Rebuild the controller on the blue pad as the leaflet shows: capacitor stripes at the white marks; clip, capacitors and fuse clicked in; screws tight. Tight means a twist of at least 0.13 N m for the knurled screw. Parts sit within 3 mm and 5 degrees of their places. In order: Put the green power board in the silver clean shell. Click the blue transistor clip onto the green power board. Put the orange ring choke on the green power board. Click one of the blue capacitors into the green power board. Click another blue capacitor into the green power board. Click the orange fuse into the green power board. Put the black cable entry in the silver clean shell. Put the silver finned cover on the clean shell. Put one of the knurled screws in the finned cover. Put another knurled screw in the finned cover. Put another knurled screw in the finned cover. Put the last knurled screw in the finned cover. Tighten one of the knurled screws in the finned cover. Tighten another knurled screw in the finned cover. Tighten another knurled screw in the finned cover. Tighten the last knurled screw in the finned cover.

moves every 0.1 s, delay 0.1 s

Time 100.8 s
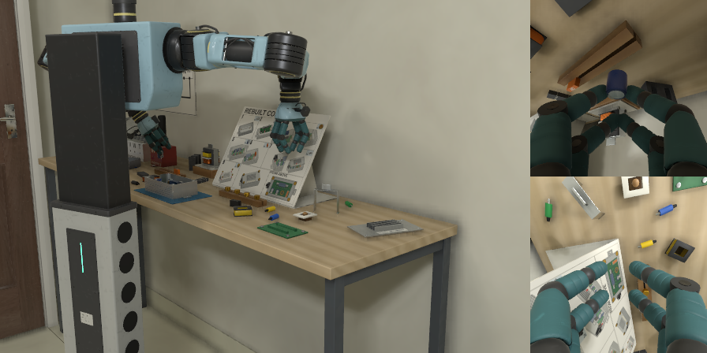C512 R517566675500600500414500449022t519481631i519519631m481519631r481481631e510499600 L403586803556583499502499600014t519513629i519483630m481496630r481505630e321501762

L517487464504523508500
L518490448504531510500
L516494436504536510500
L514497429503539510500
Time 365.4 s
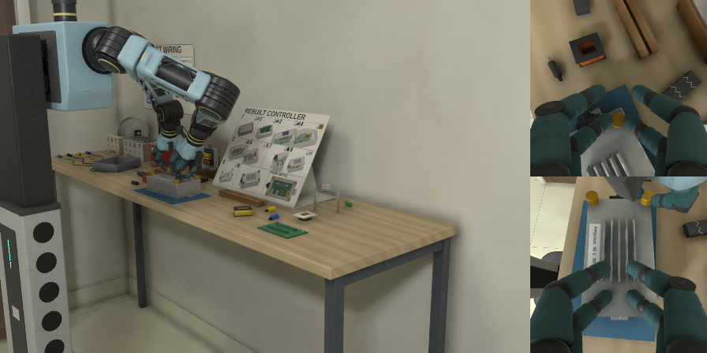C512 R431592718460582541571500570016t519484631i519516631m481516631r481485631e469525624 L416591750492587549599500516027t518521631i519479631m481485630r481514630e377494761

L506500499500572500500e459498534
L505500498499572500500e448505537
Re499505501 L504500497499572500500e436513538
Rr500497502 L503500496499572499500e432515533
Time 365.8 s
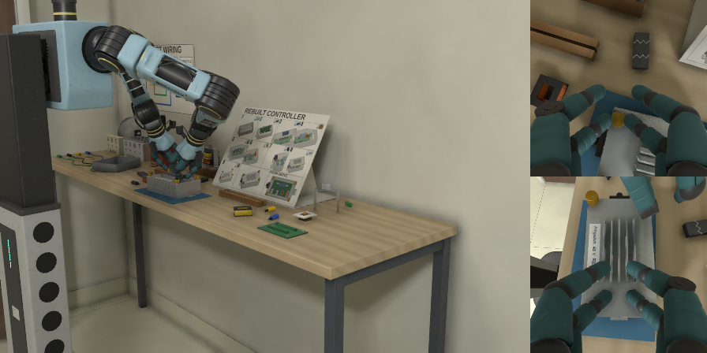C512 R431592718460582541571500570016t519484631i519516631m481516631r481485631e469525624 L419591749530587539578501438027t518521631i519478631m481485630r481514630e365494772

L502500496499571499500e436513525
L501500496499570499500e452502516
Rr500497502e498504501 L500500495499568499500e477488507
L500500495498558498500e502472499
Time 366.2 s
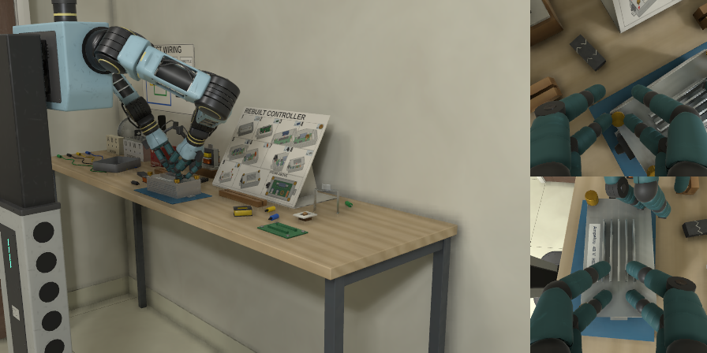C512 R431592718460582541571500570016t519484631i519516631m481516631r481484631e469525624 L420591747547588504507501400027t518521631i519478631m481485630r481514630e345497782

L500499497498545498500e518467493
Rr500497502 L502499499499534498500e516480494
L502499500499529498500
R499508499 L502500499499528499500e485527506
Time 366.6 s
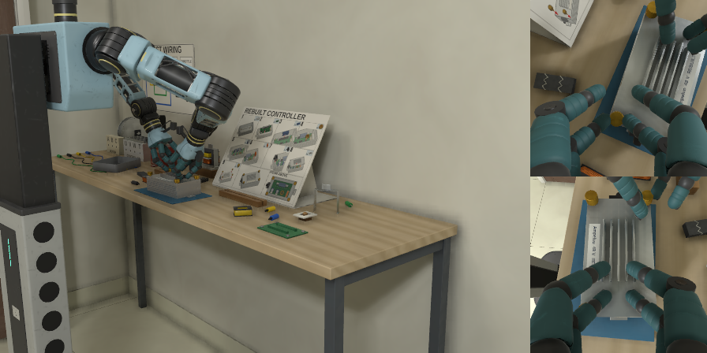C512 R431592718460582541571500570016t519484631i519516631m481516631r481484631e469525624 L419591745542587476450500414027t518521631i519478631m481484630r481512630e347489781

L500500498499530500500m500517493r500484493e480538506
Rm500506502r500496502 L500499498499531500500
L500499498498524500500
Lr500483492
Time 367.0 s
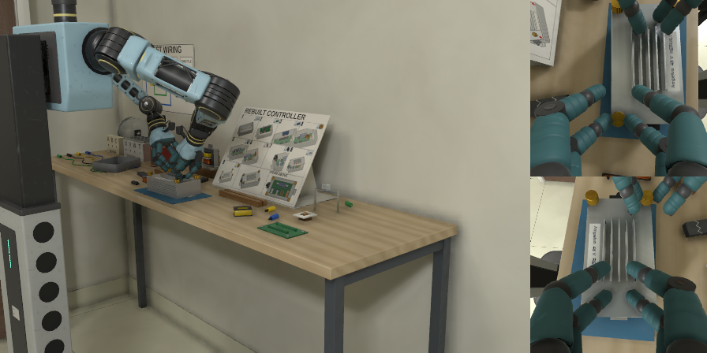C512 R431592718460582541571500570016t519484631i519516631m481516631r481485631e469525624 L418591745532587463424501435027t518521631i519478631m481486630r481514630e342498782

hold
Rr500495502
hold
hold
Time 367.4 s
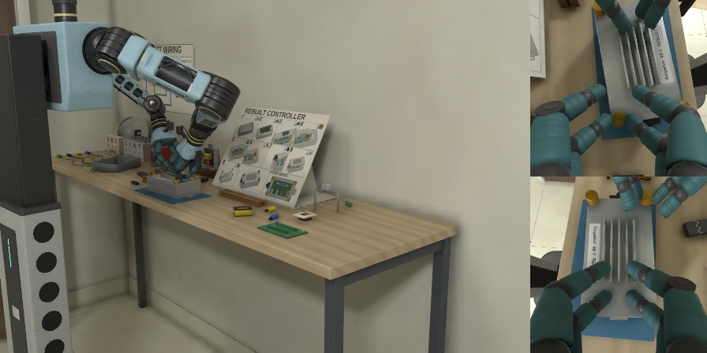C512 R431592718460582541571500570016t519484631i519516631m481516631r481485631e469525624 L418591744527587458417500445027t518521631i519478631m481486630r481514630e341501782

Lm500490500r500510500
Lm500492499r500508499
Lm500493498r500507498
L500500500500500500500m500492499r500508499
Lm500497501r500503501
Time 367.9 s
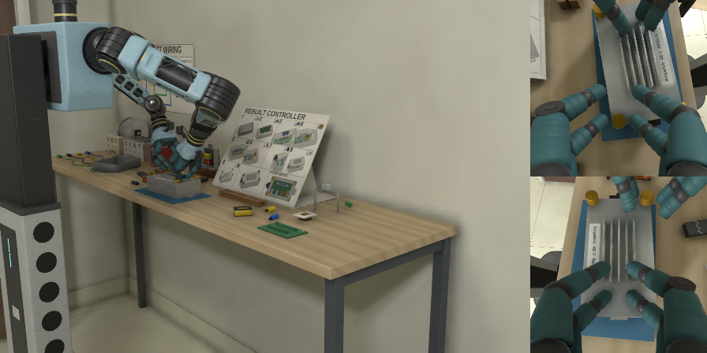C512 R431592718460582541571500570016t519484631i519516631m481516631r481484631e469525624 L418591744528587458417500445027t518521631i519478631m481480630r481520630e342501782

Lm500499502r500501502
L500501500
Rr500494502
hold
hold
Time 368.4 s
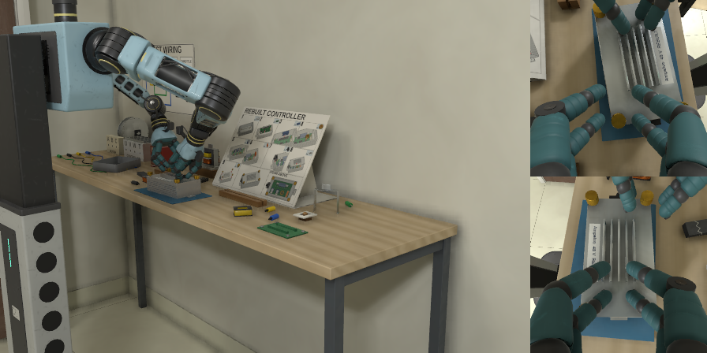C512 R431592718460582541571500570016t519484631i519516631m481516631r481484631e469525624 L418591744528587458416500445027t518521631i519478631m481477631r481523631e341501782

L501499501500489500500m500501500
L501499502501477501500e498489501
L501499503501464501500e494487502
L501499502500456500500e490496502
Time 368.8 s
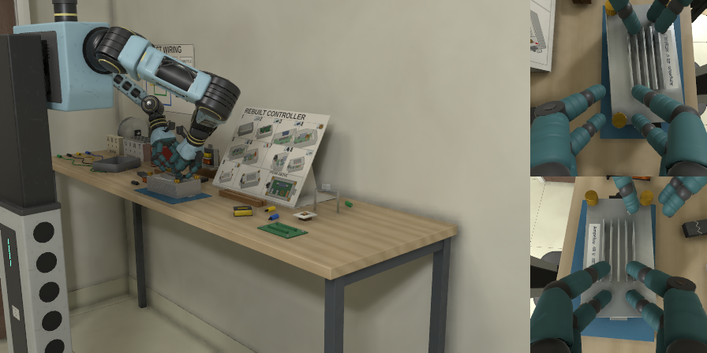C512 R431592718460582541571500570016t519484631i519516631m481516631r481484631e469525624 L419591745533587464426500433027t518521631i519478631m481477631r481523631e341500782

L501498501499450499500
Rm500507503 L502498501499442499500
Rr500494503 L503498504500435499500
L503497507501430498500
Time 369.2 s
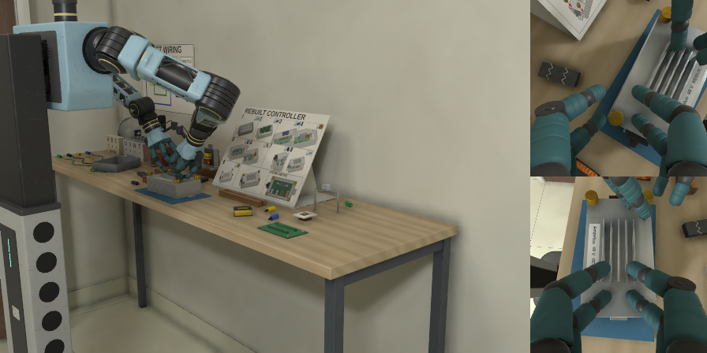C512 R431592718460582541571500570016t519484631i519516631m481516631r481484631e469525624 L419591745545588483466499406027t518521631i519478631m481478631r481523631e337502783

L503497508502427497500
L500498507502426497500e529539483
L498499506502425498500
L497499504502425499500
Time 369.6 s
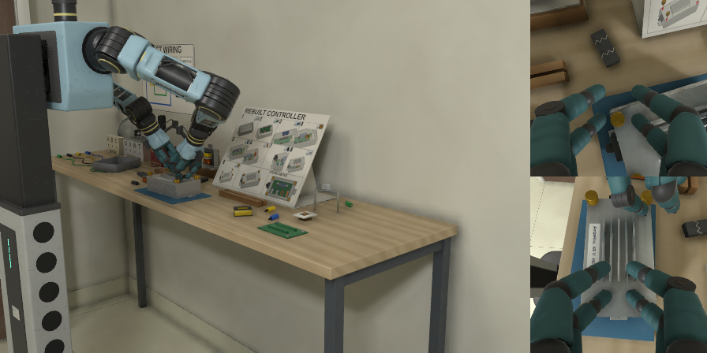C512 R431592718460582541571500570016t519484631i519516631m481516631r481484631e469525624 L419591749542587526553500415027t518521631i519479631m481478631r481523631e339516780

L495499502502426500500e548525471
L494500500501426501500e551511472
L493500499501426501500e551497474
Rm500508502 L494499499501426501500e545494476
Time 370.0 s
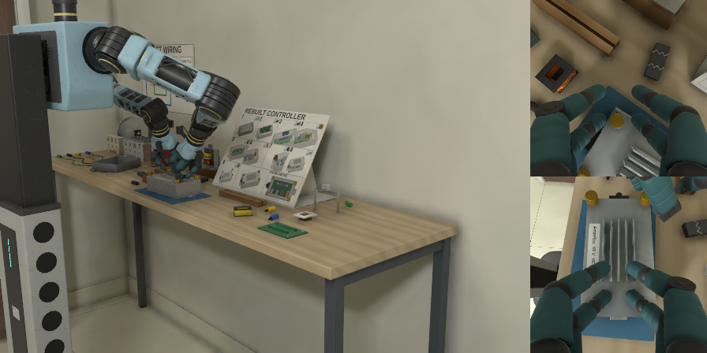C512 R431592718460582541571500570016t519484631i519516631m481516631r481484631e469525624 L417591750509587548599499484027t518521631i519479631m481478631r481523631e353524771

Rr500493502 L494499498501427502500e540488478
L494498497500427502500e533485482
L495498496500427501500e526485486
L496498495500427500500e515493491
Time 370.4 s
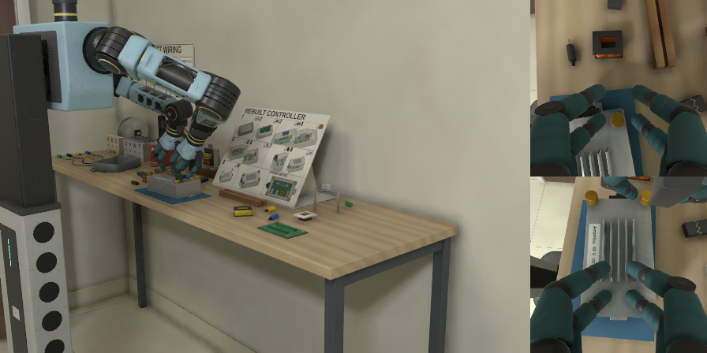C512 R431592718460582541571500570016t519484631i519516631m481516631r481484631e469525624 L415591750469587539578500563027t518521631i519479631m481478631r481523631e367521764

L498499494500427500500e504502495
L499500494500427500500
L499500495500427500500
L500501496500428500500
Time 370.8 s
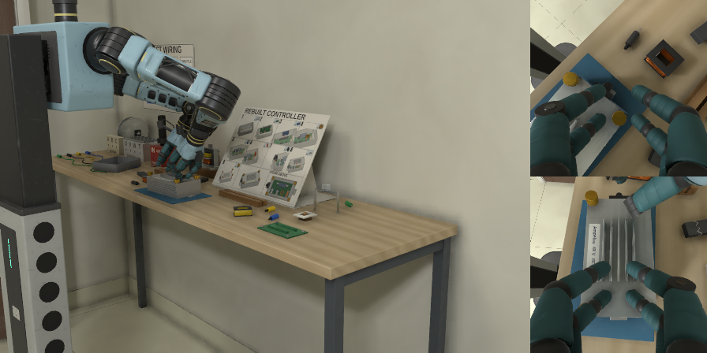C512 R431592718460582541571500570016t519484631i519516631m481516631r481484631e469525624 L414590747450587503504499600027t518521631i519479631m481478631r481523631e370520762

L501502496499431500500
L501502497499441500500
Rm500509502 L501502498499455500500
L501501499499473500500
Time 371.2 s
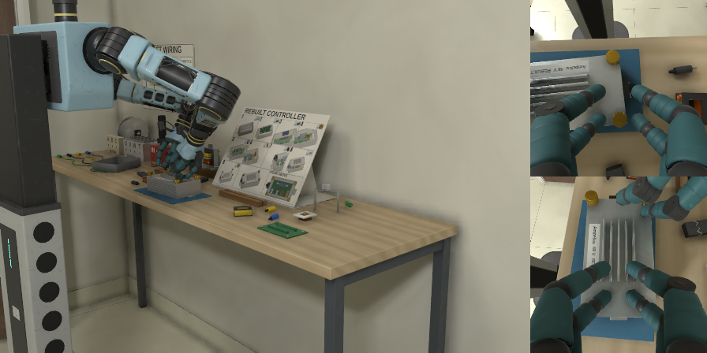C512 R431592718460582541571500570016t519484631i519516631m481516631r481484631e469525624 L414591745460587471440499580027t518521631i519479631m481478631r481523631e362524766

L500500500499487500500
L500500500
L500500500
Rr500492503
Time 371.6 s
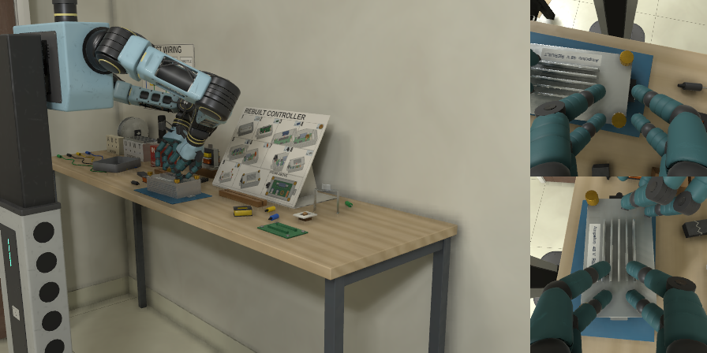C512 R431592718460582541571500570016t519484631i519516631m481516631r481484631e469525624 L414591744468587461423500564027t518521631i519479631m481478631r481523631e358525768

L500500500500500500500m500501500r500498500
Lm500512499r500488499
Lm500517494r500483494
Lm500517494r500483494
Lm500517493r500483493
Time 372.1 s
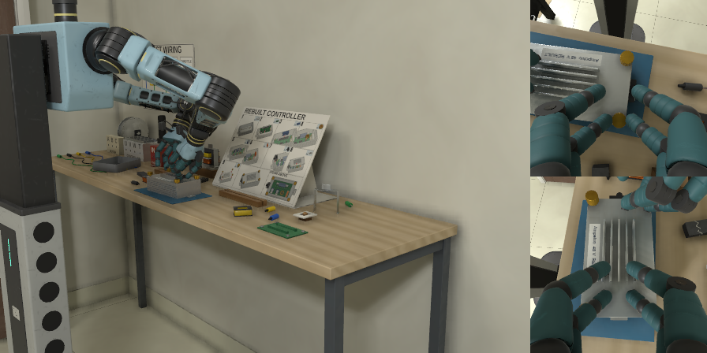C512 R431592718460582541571500570016t519484631i519516631m481516631r481484631e469525624 L414591744468587461423500563027t518521631i519479631m481486629r481515630e358525768

Lm500516493r500483493
Rm500508503
Rr500491503
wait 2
Rm500509503 L499500501500511500500
L499500501500524500500
L498500503500542500500
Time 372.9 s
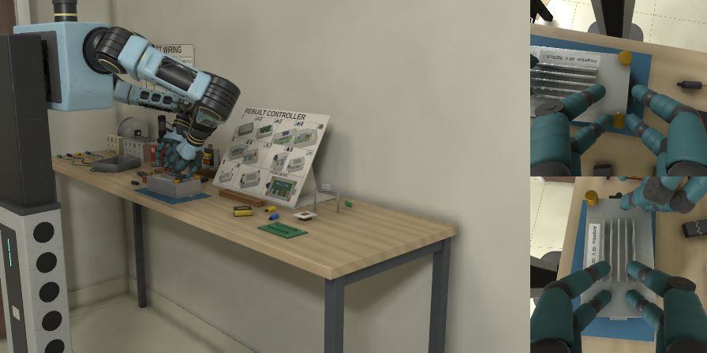C512 R431592718460582541571500570016t519484631i519516631m481516631r481484631e469525624 L414591744466586463427500568027t518521631i519479631m481486629r481515630e358525768

L498500504500557500500
L499500504500567500500
L499500505501571500500
L500500505501572500500
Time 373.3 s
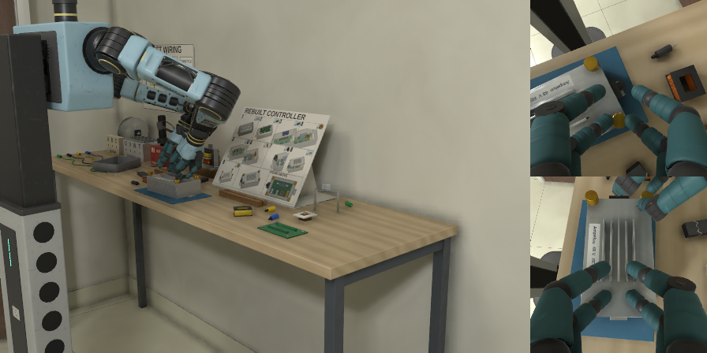C512 R431592718460582541571500570016t519484631i519516631m481516631r481484631e469525624 L413591746451587490481500598027t518521631i519479631m481486629r481515630e367523764

L501500505501573500500
L502500505500573501500
L503500505500573501500
L504500504500573501500
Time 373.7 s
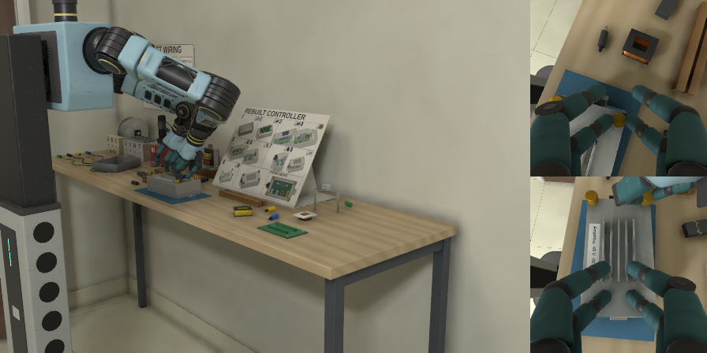C512 R431592718460582541571500570016t519484631i519516631m481516631r481484631e469525624 L413591749458587526552500586027t518521631i519479631m481487629r481515630e370518762

L505500503500573500500
Rm500510503 L505500501500573500500
L505500500500572500500
Rr500491504 L505500499500572501500
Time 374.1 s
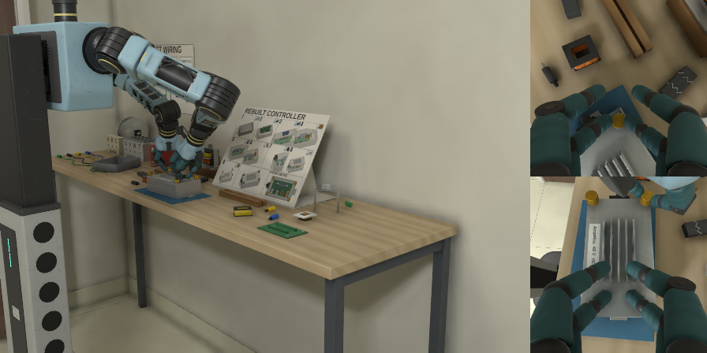C512 R431592718460582541571499570016t519484631i519516631m481516631r481484631e469525624 L416591751497587550600500508027t518521631i519479631m481486629r481514630e368511768

L504500498500572501500e472471523
L504500497500572501500e468468523
Rr500490503 L503501496499572500500e462473522
L502501495499572500500e451487522
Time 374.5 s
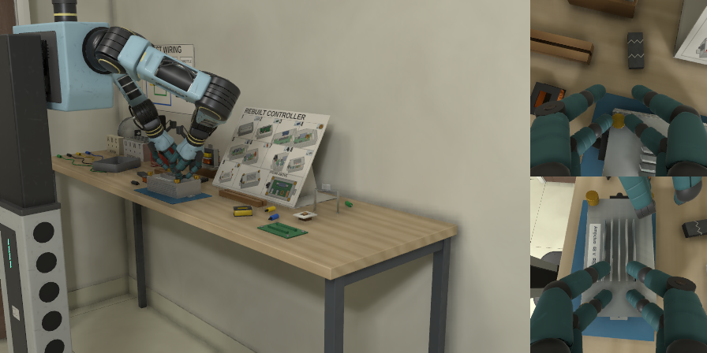C512 R431592718460582541571500570016t519484631i519516631m481516631r481485631e469525624 L419591750530586540579501439027t518521631i519479631m481486629r481514630e359502775

Rm500509502 L501501495499572500500e446497520
L499501495499573500500e455498514
Re499503500 L498501494499571500500e481482506
Rr500490503 L499500495498557499500
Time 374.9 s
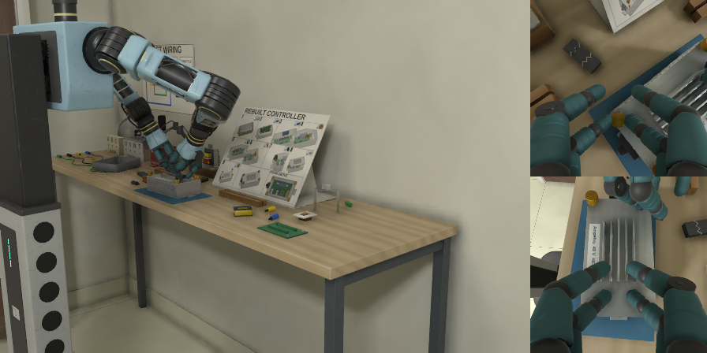C512 R431592718460582541571500570016t519484631i519516631m481517631r481484631e469525624 L419592747548588499497501400027t518521631i519478631m481486629r481514630e344498782

L501499497498542498500e529460489
Rm500508502 L503498499499530498500e527470489
L504499500500525498500
L504499499500524499500
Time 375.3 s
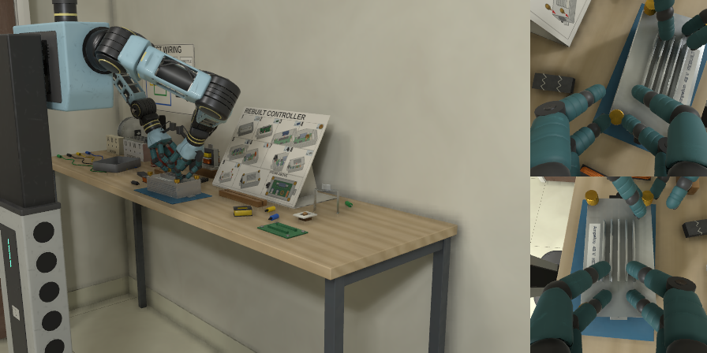C512 R431592718460582541571500570016t519484631i519516631m481517631r481484631e469525624 L418592745542587475449500414027t518521631i519478631m481485629r481511629e348488780

Re498504501 L503499498499526500500m500516493e477537509
L502499497498529500500r500485493
Rm500507502r500489502 L501499497498527500500m500515494
L501498497498519500500
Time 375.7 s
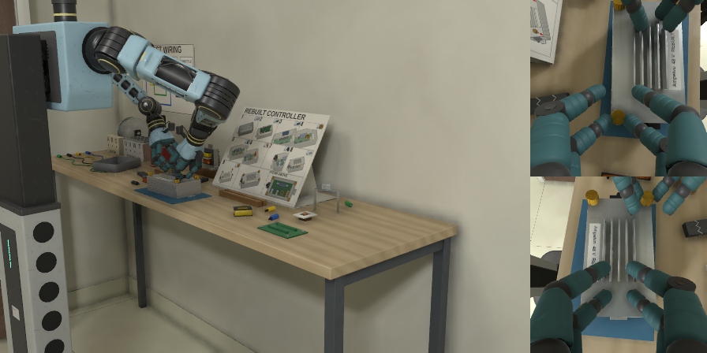C512 R431592718460582541571500570016t519484631i519516631m481517631r481484631e469525624 L418592745533587464425501434027t518521631i519478631m481486629r481513629e343496782

hold
Rm500507502r500490503 L502499497
hold
Rr500491503
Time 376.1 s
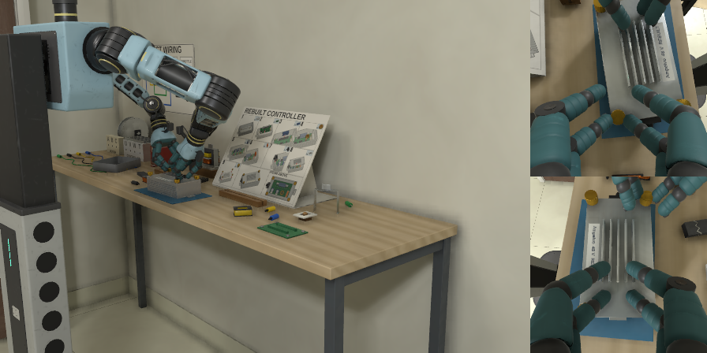C512 R431592718460582541571500570016t519484631i519516631m481516631r481483631e469525624 L418592745528587459417500444027t518521631i519478631m481486629r481513629e342500782

Lm500504498r500496498
Lm500491499r500508499
Rm500507503 Lm500493498r500507498
Lm500493498r500507498
Rr500491504 Lm500493500r500508500
Lm500497502r500504502
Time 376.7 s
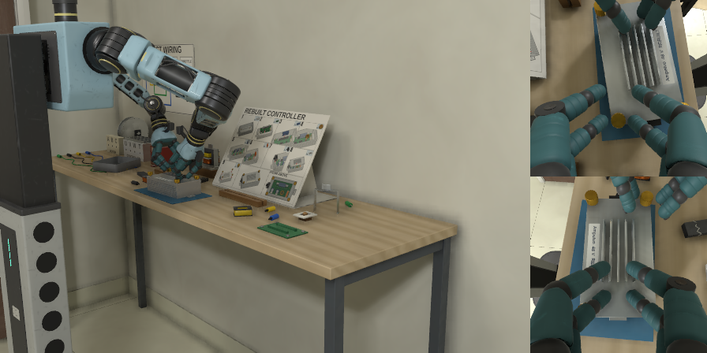C512 R431592718460582541571499570016t519484631i519516631m481516631r481483631e469525624 L419591744528587459417500444027t518521631i519478631m481480628r481519628e342500782

Lm500499503r500502503
Rr500491503
Lr500499502
Lm500501501
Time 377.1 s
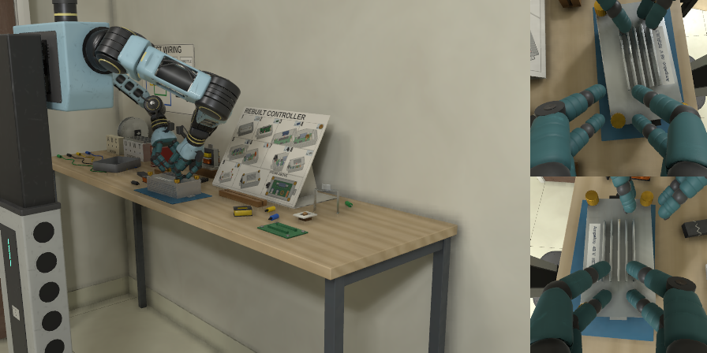C512 R431592718460582541571499570016t519484631i519516631m481517632r481484631e469525624 L418591744528587459417500444027t518521631i519478631m481477630r481523630e342500782

Rm500506502
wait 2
L501500501500489500500e495500501
L501499502501477500500e493494502
L501499503501464500500e494487502
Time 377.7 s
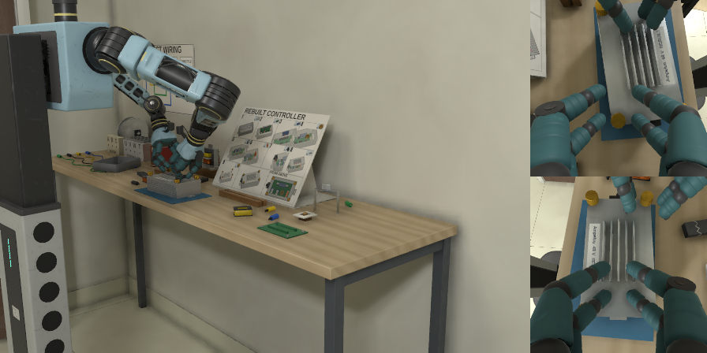C512 R431592718460582541571499570016t519484631i519516631m481517632r481484631e469525624 L419592744528587459418500443027t518521631i519478631m481477631r481523631e342500782

Rm500506501 L501498501500457500500e490496502
L501498499499452500500e480518502
Rm500505501 L502498501499444499500
L503498506501435498500
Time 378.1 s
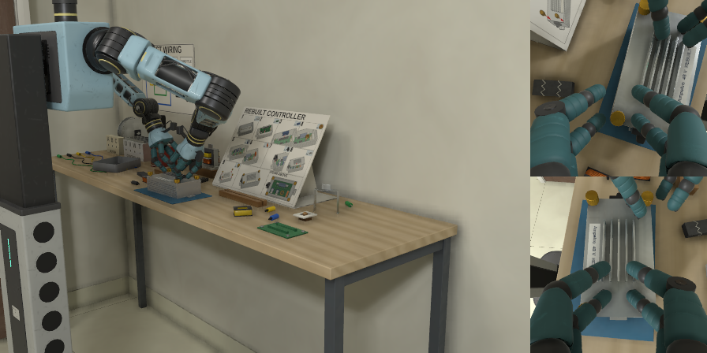C512 R431592718460582541571500570016t519484631i519516631m481517631r481484631e469525624 L419592745542588476452499412027t518521631i519478631m481477631r481523631e338500783

L503497509502428498500
L502497509502425497500e516541487
L500498507502425497500e531537483
L498498505502426498500
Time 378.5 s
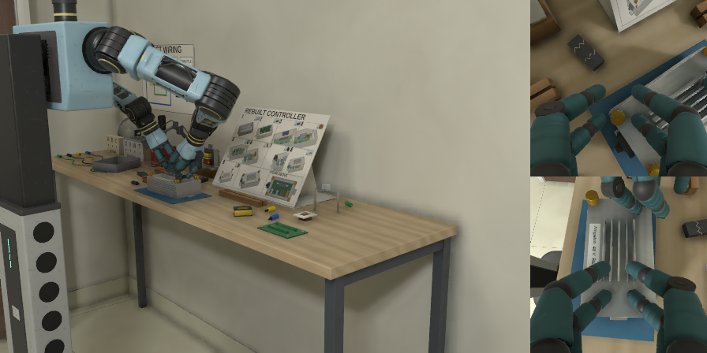C512 R431592718460582541571500570016t519484631i519516631m481517631r481484631e469525624 L419591748546588512526500403027t518521631i519479631m481478631r481523631e336514781

Rm500504502 L497499504502426499500
L495500502501426500500e547525471
L494500500501426501500e552508473
Rm500504501r500491502 L493500499501427501500e552495475
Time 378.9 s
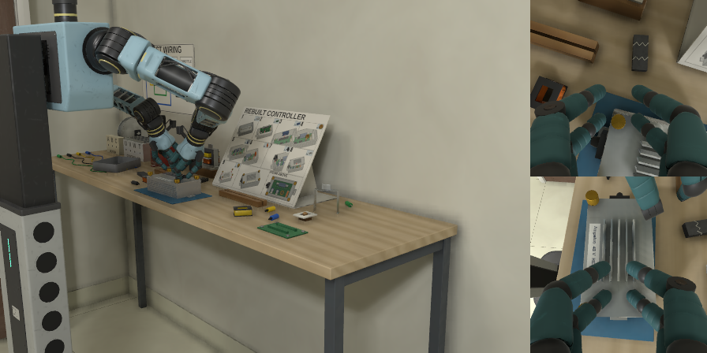C512 R431592718460582541571500570016t519484631i519516631m481517631r481484631e469525624 L419591750527587541584499446027t518521631i519479631m481478631r481523631e349525773

Rm500504501 L493499498501427501500e547491476
L494499498501427502500e540489478
L495498496501427501500e534486481
Rr500492503 L495498495500427501500e526486486
